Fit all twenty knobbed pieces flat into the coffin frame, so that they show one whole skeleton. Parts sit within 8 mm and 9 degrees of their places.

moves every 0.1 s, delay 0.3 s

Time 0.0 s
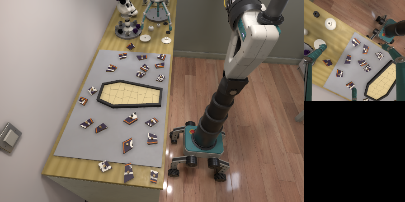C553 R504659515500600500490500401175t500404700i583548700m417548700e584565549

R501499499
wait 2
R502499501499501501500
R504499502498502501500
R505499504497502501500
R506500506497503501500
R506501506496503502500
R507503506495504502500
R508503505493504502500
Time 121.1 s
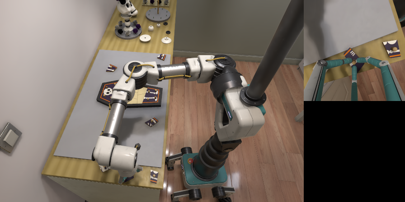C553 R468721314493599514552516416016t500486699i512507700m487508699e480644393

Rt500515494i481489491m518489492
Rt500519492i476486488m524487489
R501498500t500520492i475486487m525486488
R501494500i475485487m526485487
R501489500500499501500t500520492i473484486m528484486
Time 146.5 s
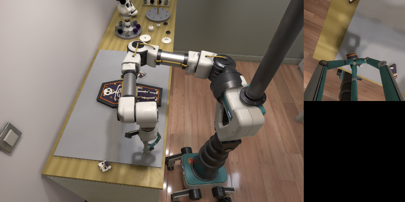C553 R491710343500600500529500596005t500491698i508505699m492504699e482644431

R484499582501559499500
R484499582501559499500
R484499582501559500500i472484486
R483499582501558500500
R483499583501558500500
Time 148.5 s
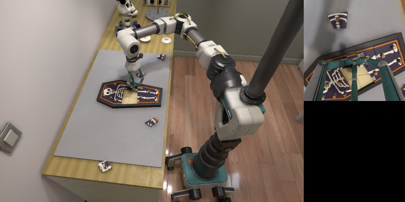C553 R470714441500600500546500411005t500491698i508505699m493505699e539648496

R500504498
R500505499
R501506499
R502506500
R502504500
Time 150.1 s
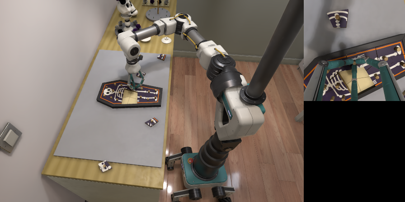C553 R470718441500600500549500413006t500491698i508505699m492504699e540649496

R501493499t500498500i501501500m499501500
R502490501500499500500t500494500i505503500m494503500
R503485508500496500500t500493501i506503500m494504500
R505484519500491500500t500495501
R508486536500484500500
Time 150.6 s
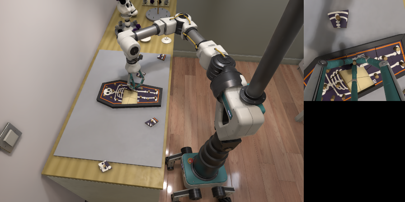C553 R470717441500600500549500413012t500488698i511507699m490506699e540649496

R511492551500478500500m499500500
R514496561500473500500t500499500
R514500563500472500500
R512505554501476500500
R509510540501482500500
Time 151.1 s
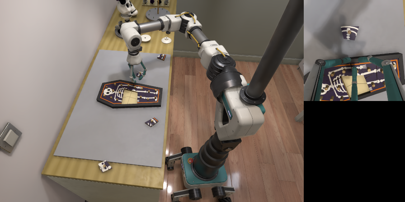C553 R473712454500600500565500424025t500482699i516510699m484510699e547648499

R505512523501489500500
R503511510
hold
R501502499
hold
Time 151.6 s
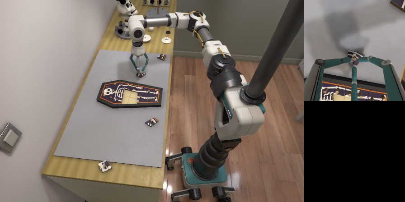C553 R477716474500600500584500446025t500481699i516510699m484509699e561649502

R501499499
hold
Rt500502500i499499500m502499500
R501503499t500507500i494496500m504498500
R502507499t500504500i493495500
R502510499t500504500i497498500m504498500
R502508499t500504500i497498500m504498500
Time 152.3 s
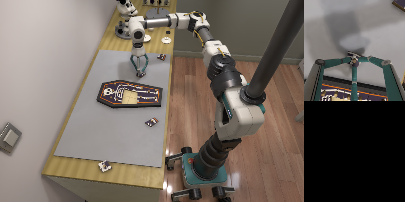C553 R477717474500600500584500447024t500482699i516509699m484509699e561649502

R502505498
Rt500504499i494497498m505497498
Rt500514494i480489491m519489491
R501499499t500519492i475486488m524486489
Rt500517493i478487490m521488490
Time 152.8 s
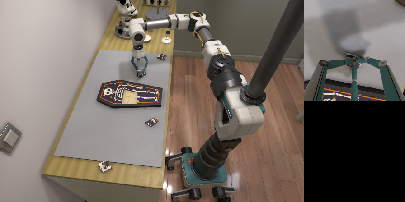C553 R477721474500600500584500446010t500489699i510505699m490506699e562650502

R501497499t500515494
R501494499
R501489498500499500500
R500481496500495500500
R497474492500490500500
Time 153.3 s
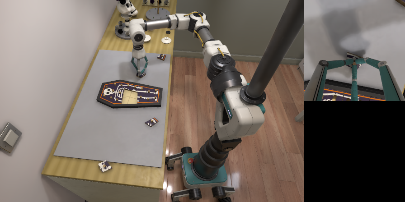C553 R477721474500600500584500446006t500491698i508505698m492505698e562650502

R494473484500480500500
R490476475500470500500
R486484465500457500500
R483491458500448500500
R481496453500442500500e463496491
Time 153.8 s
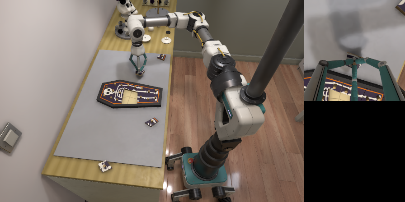C553 R475712469500600500593500465006t500491698i508504698m492505698e558649501

R480498452500439500500e463495489
R480498451500439501500t500517493i475485488m524485489e461494486
R481499452500439500500t500520492i472484486m527484487
R482499453499441500500t500523490i469482483m530482484
R483500457499445500500t500522490i470483484
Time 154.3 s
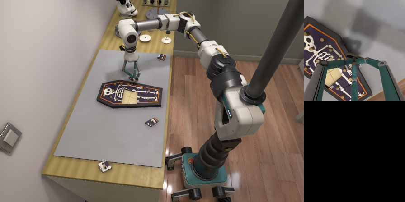C553 R467710451500600500589500545006t500491698i508504698m492505698e542647497

R486504464499454501500t500521491m529483485
R489508472500464501500
R494511483500478501500t500514495i478487490m521487490
R497510490500488500500
R500507496
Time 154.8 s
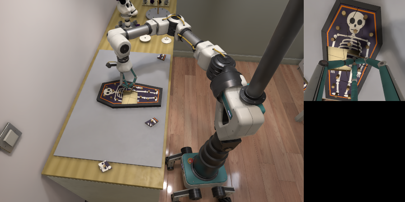C553 R460711435500600500537500593005t500491698i508504698m492505698e529647491

hold
hold
Ri479488490m520488491
hold
hold
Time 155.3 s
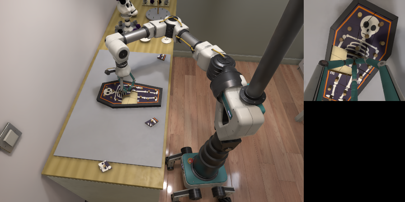C553 R458715431500600500523500597006t500491698i508504698m492505698e525648489

R500500500500499500500
R500502500
R500505500
R501506500t500513495m519488491
R501507500
R501506501
R500504501
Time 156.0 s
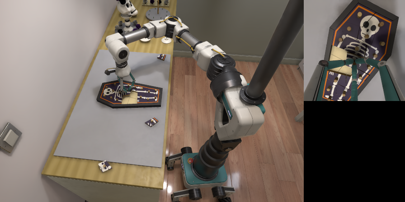C553 R458716432500600500522500598006t500491698i508504698m492505698e525649489

R499502502t500515495m521488491
hold
hold
Rt500518493i476487488m524486488
Rt500520492i474485487m526485487
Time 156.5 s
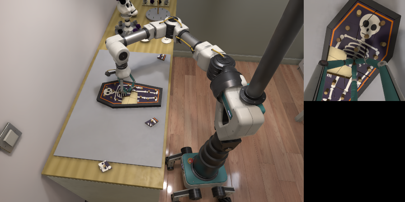C553 R458718432500600500522500598006t500490698i508504698m491504698e526650489

Rt500522491i471484485m528484485
Rt500516494i478488490m522488490
R501499499t500505498i493496497m507496497
R501498499t500499500i501500500m499500500
Rt500499500i501501500m499501500
R501497499t500498500i502501500m499501500
R501494499t500498500i502501500m499501500e500495500
R501490498t500494500i506504500m495503500
R500485492
R499482484500499500500t500496501i505503501m496503501
R496485469500498500500t500498501m498502501
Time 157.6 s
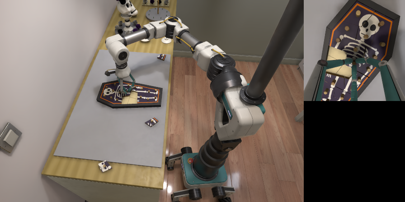C553 R458718433500600500522500598011t500487698i510505699m489506699e526649489

R493490454500497500500i501501501
R491496439500497500500i501501500
R490498428500496500500
R489498422500496501500
R488498419500496501500e453497451
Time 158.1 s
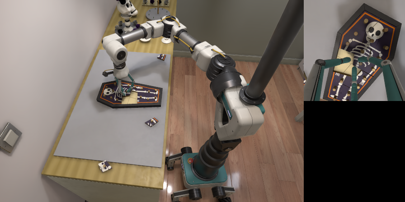C553 R456712424500600500520500598025t500481699i516509699m484509700e520647485

R488498418500496501500e455496446
R488499418500496500500e457496441
R489499419500496500500
R488500419500496500500
R488499420499496501500
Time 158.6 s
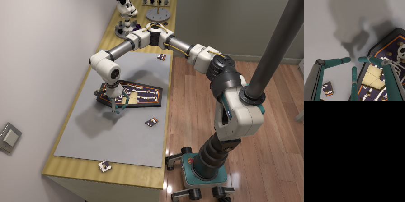C553 R451712392500600500515500599025t500481699i517510699m484509700e499646466

R488498419499496501500
R489498419499496501500
R489499420500496501500
R490500426500496501500
R491501434500496501500
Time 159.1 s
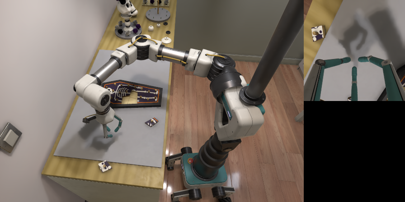C553 R445712357501600500508500600025t500481699i517510699m484509700e484645437

R493505449
R495510463499498501500
R498513480
R500511491
R501507497
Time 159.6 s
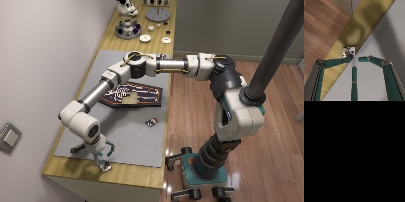C553 R440713327501600501503499600025t500481699i517510699m484509700e479645407

hold
hold
hold
R501499500501500501500
R501499499503500501500
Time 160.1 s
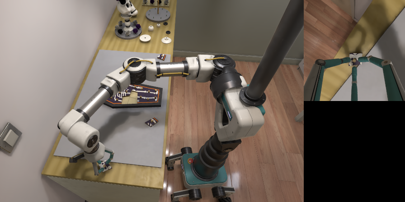C553 R439717322500600500502500600025t500481699i517510699m484509700e479647402

R502499497506500503500
R503499495509500504500
R504499494512500505500m499500500
R504499495513500505500
R503501495512500505500
R503505496509500504500
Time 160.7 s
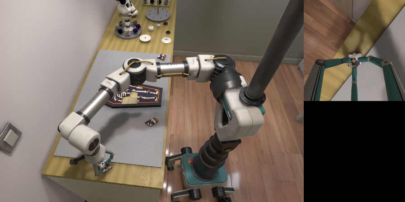C553 R439717321497600507502493600025t500481699i517510699m484509700e479645396

R502509497506500503500
R502510499
hold
hold
R501500500
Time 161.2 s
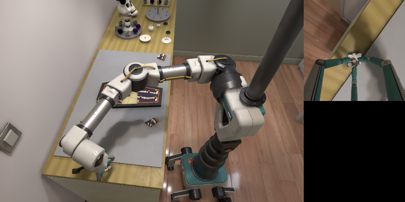C553 R440719321491597521503479598026t500481699i517510699m483509700e480643388

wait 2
R501499499
R501499499t500503500i498499500m503499500
R501501500t500505500i496498500m505498500
R500503501499500499500
R500504501t500505500i496498500m504497500
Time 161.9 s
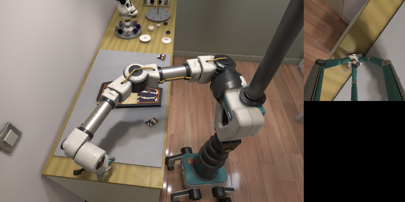C553 R440721321491597522503479598025t500481699i517510699m483509700e480644388

R500503501499500499500t500504500i496498500m504497500
Ri496498500
Rt500504499i495497499m505497498
Rt500512495i486492494m515492493
Rt500514494i483490492m518490491
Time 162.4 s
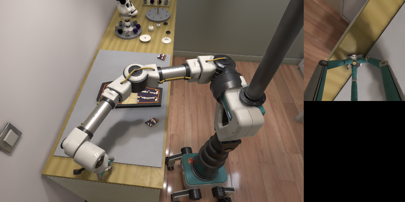C553 R439722322492598521503480598010t500489700i510506699m490505700e480645389

Rt500512495i485491493m515491493
R502498499i484490493m516490493
R501495499t500514495i481489491m519489492
R501490500t500515495i480488491m520489491
R502482503499501500500t500515494i480487490
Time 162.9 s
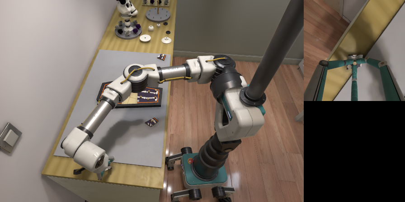C553 R440722322492598521503480598006t500491698i509506699m492505698e480645389

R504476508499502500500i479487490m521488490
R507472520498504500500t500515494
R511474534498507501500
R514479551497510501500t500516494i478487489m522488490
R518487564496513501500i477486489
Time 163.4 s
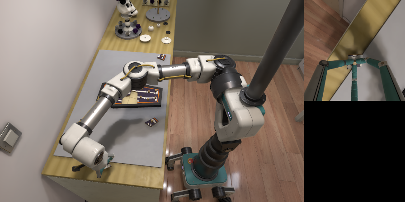C553 R440716323492598520504481598006t500491698i509506699m492505698e480643391

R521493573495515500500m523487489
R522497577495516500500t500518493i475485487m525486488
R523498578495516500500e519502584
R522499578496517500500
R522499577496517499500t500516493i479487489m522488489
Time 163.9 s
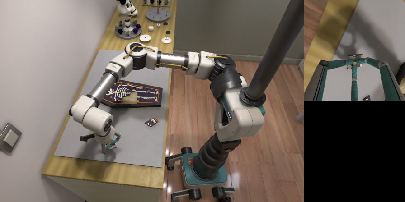C553 R447710347493599515521487597006t500491698i509506699m492505698e480639417

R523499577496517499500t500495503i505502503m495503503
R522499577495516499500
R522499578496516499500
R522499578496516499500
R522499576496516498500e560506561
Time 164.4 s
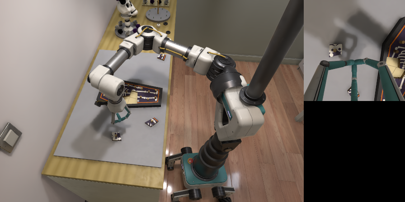C553 R457710384496600508546495589003t500492699i507504699m493504699e495641460

R517499554497512499500
R510498528
R503499506
R500499499501500499500
R500499498
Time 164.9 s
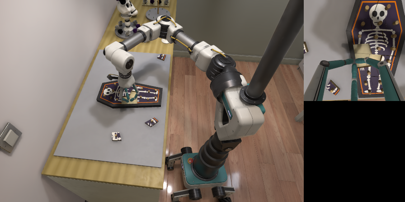C553 R464710411498600502562500578007t500490700i509505699m491505700e515644481

hold
hold
R501498499t500497500i502502500m498502500
Rt500491500i507505500m493504500
R501497499t500491500i508505500m492505500
R501497499
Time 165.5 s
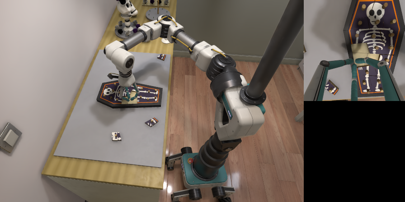C553 R465710412499600503563499578007t500490700i509505699m491505700e516644482

R500497494
R498497487500499500500
R494498475500497500500
R489499462499495500500
R485499447499494500500
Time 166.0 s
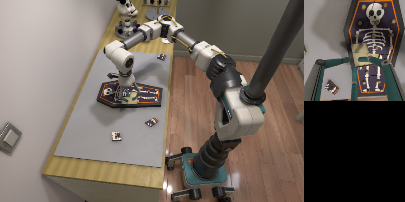C553 R464709411499600503563499578026t500481700i517510699m483510700e515643482

R482499436499493500500
R480499428499492500500e456497447
R479499426499492500500e459497444
R480499430499493500500e464498444
R482500436499493500500e471499448
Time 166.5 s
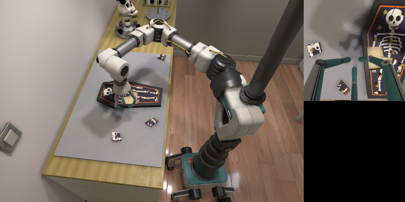C553 R459709395499600502557499582026t500481700i517510699m483510700e503643470

R486505449499494500500
R490509461499495500500
R494511477
R497510488
hold
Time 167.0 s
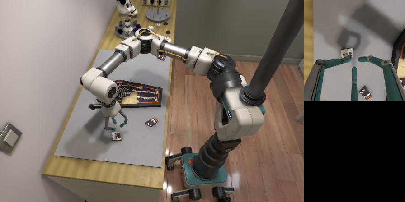C553 R450710364500600501547499588026t500481700i517510699m483510700e486642443

hold
hold
R502499499
hold
hold
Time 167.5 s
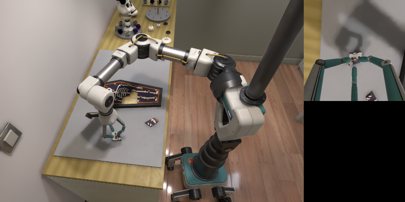C553 R449714360500600500546500589026t500481700i517510699m483510700e485644441

R501501500
R502504500
R502510501
R502513501
R502513500
R501509499
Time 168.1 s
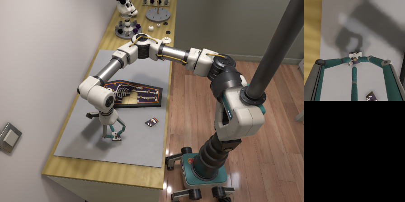C553 R449714360500600500546500589026t500481700i517510699m483510700e485644441

R501505499
hold
hold
hold
R501500499t500503500i498499500m503498500
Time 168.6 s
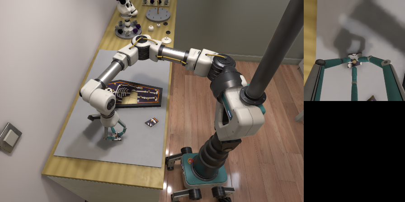C553 R449719361500600500546500589026t500481700i517510699m483510700e485646442

R501502499t500506500i496497500m505497500
R501503499m505497500
R501503499t500506500i496498500m505497500
Ri496498500m504498500
Rt500502499i498499499m502498499
Rt500508497i491495497m510494496
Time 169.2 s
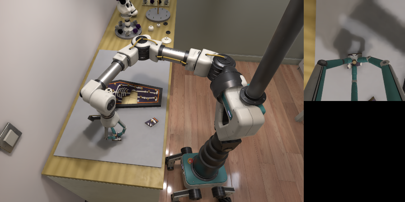C553 R449720361500600500546500589017t500486700i514508699m487508700e485647442

Rt500512496i486492495m515491494
Rt500515495i482489493m519489492
R501497499t500517493i478487489m522487489
R501494499t500514494i481488491m520489491
R502490500t500512496i483490493m517491493
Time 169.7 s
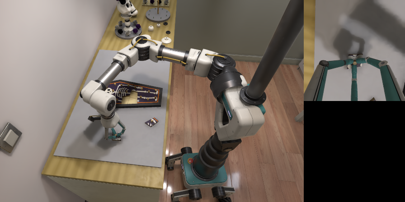C553 R449721361500600500546500589007t500491699i510506699m492505699e485647442

R503483503t500510496i484491493m516492493
R504477508500501500500
R507474520500503500500i485491493
R512476534500505500500
R516483552500508500500t500512496i482489492m518491492
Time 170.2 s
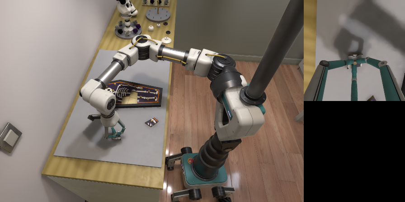C553 R449718361500600500546500589006t500492698i510506699m492504699e485646442

R520490565500510500500t500513496i481489492m519491492
R523496573500511500500t500514495i480488491
R524498576500511500500t500513495i481489491
R525499577500511500500t500512496i483490493m518491493e554502561
R524499577501511499500t500511496i484490493m517492493
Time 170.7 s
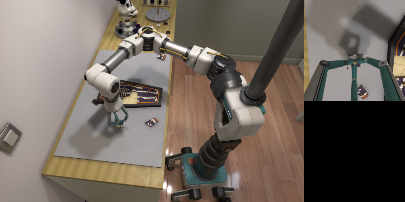C553 R454710377500600500553500585006t500492698i510506699m492504699e493643457

R523499573501511499500m516492493
R521500566501510499500t500510497i485491494m515493494
R517504553501508500500
R514509539501506500500t500509497
R508511523i486492494m514494494
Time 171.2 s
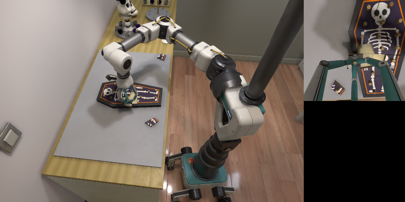C553 R464710411500600500566501575006t500492698i510506699m492505699e516644482

R504510511t500508497i488493495m512494495
R501506503t500507498m511495496
Ri489493496
Ri489494496
Rt500507498m510495496
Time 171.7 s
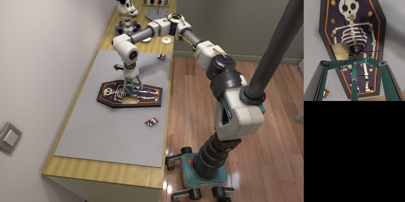C553 R469714427500600500572500569006t500492699i510506699m492505699e530647492

Rt500506498i490495496m509496496
Rt500505499i491495497m508497497
R501500499500498500500t500504498i492495497
R501502499500496500500m508497497
R501504499500496500500i493496497m507497497
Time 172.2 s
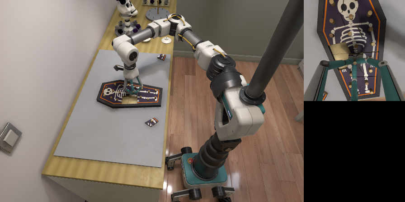C553 R469715427500600500572500569007t500491699i510506699m492505699e530647492

R502506499t500506498i490495496m509496497
R502506499t500510497i485492494m514493495
R502506500t500512496i482490492m517491493
R502504501
R502502502t500510496i484490493m516492493
